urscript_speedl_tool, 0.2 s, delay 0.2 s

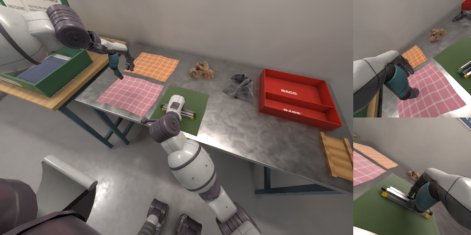R 8 540 401, 15 90 42, 32 -44 84, 12, tips 21 40 153, 29 73 154, 6 73 154. L -249 392 517, 0 100 -1, -41 -1 -91, 50, tips 21 -23 153, 30 -93 155, 6 -93 154. Base. Head 24 57. Camera 584, 0 84 54, 100 0 0

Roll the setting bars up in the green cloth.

speedl(in_tool([0.000, 0.000, 0.000, 0.00, 0.00, 0.00]), a=5) # right
rq_move(210) # right
set_thumb([0.000, 0.000, 0.000]) # right
set_index([0.000, 0.000, 0.000]) # right
set_middle([0.000, 0.005, 0.000]) # right
speedl(in_tool([0.000, 0.000, 0.000, 0.00, 0.00, 0.00]), a=5) # left
rq_move(148) # left
set_thumb([0.000, 0.000, 0.000]) # left
set_index([0.000, 0.000, 0.000]) # left
set_middle([0.000, 0.000, 0.000]) # left
set_base([0.000, 0.000, 0.00])
set_head([0.00, 0.00])
